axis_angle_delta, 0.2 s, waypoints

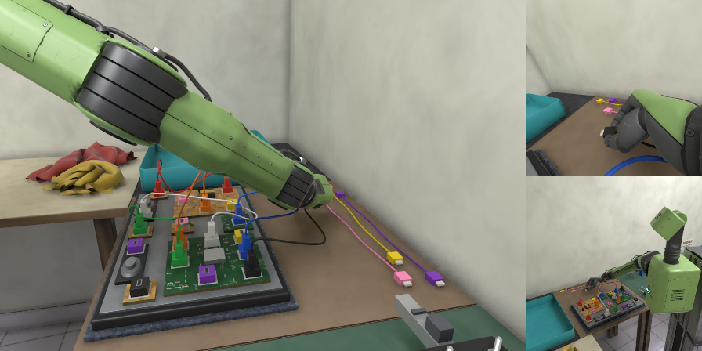R 422 -603 54, 62 43 -66, 63 -77 9, 7, tips 17 31 124, 15 62 125, 7 45 63, -10 43 55. Base. Camera -303 -706 359, 92 23 -32, 24 -97 -1

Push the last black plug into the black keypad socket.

position: 0.0 0.0 2.8; rotation: -0.46 -0.48 -0.75 0.2; gripper: 0.0; thumb: 0.0 0.9 -0.2; index: 0.1 -0.8 -0.2; middle: 0.0 0.0 0.0; ring: 0.0 -0.1 0.0
base: 0.0 0.0 0.0
